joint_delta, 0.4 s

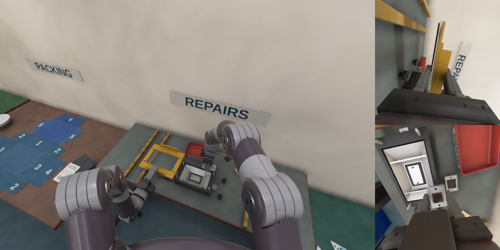R joints -11 49 28 67 1 36 -59, 527 -95 1069, 1 1 -100, 94 -34 0, 41. L joints 18 53 77 57 -39 -95 -95, 486 181 1074, 93 -36 -1, 1 0 100, 33. Torso joints 959. Base. Camera 27 3 1840, 72 2 -69, 3 -100 0

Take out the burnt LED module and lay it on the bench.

R601585448408496557403490 L500504500496499493499467 B500500500
